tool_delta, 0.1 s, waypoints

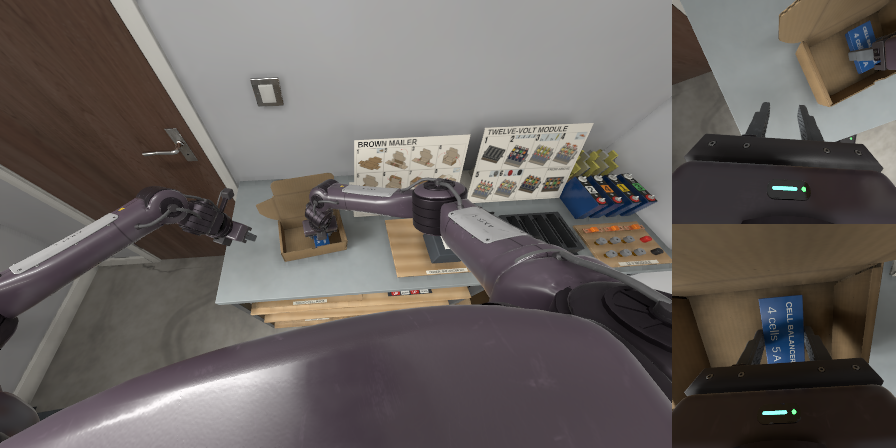R -57 748 416, -4 98 21, 98 0 21, 54. L -285 628 345, 15 94 29, 94 -4 -34, 40. Base. Head -12 58. Camera 779, 0 85 53, 100 0 0

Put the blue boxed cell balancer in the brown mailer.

R497500512501500499497 L500500500 B500500500 E503500
